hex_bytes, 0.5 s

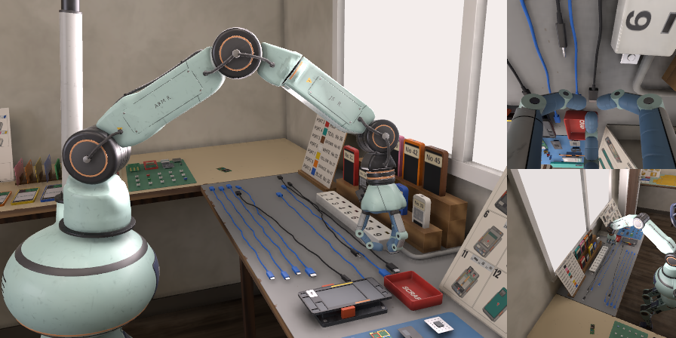R 275 475 924, 7 97 -22, 98 -11 -17, 17, tips 0 -16 133, 14 8 133, -14 8 132. Base. Camera 515, -1 29 96, 100 4 0

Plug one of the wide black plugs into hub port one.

81D80D8768227F6847E0F800800800800800800800800800800800800
